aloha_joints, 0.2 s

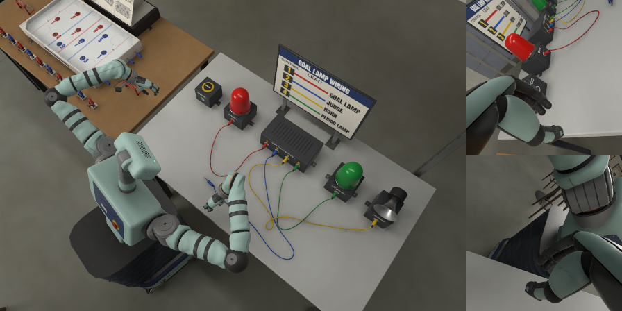R joints 104 94 -67 125 -79 126 29, 348 -257 104, 0 5 -100, -97 25 1, 28, tips 13 19 104, 18 60 105, 4 60 106. L joints 80 126 -55 115 159 -61 -25, 463 370 147, 9 -5 -99, -68 73 -10, 28, tips 13 -19 105, 18 -60 105, 3 -60 106. Torso joints 98. Base. Camera 175 -634 1526, 25 33 -91, 76 -65 -3
[1.401, 2.207, -0.966, 2.009, 2.775, -1.071, -0.439, 0.35, 0.013, -0.019, 0.105, 0.018, -0.060, 0.105, 0.003, -0.060, 0.106, 1.811, 1.648, -1.178, 2.175, -1.386, 2.202, 0.503, 0.35, 0.013, 0.019, 0.104, 0.018, 0.060, 0.105, 0.004, 0.060, 0.106, 0.098, 0.000, 0.000, 0.000]

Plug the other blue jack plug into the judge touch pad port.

[1.401, 2.207, -0.965, 2.009, 2.774, -1.071, -0.437, 0.35, 0.013, -0.019, 0.105, 0.018, -0.059, 0.105, 0.003, -0.060, 0.106, 1.811, 1.649, -1.178, 2.175, -1.386, 2.202, 0.503, 0.35, 0.013, 0.019, 0.104, 0.018, 0.059, 0.105, 0.004, 0.060, 0.105, 0.098, 0.000, 0.000, 0.111]
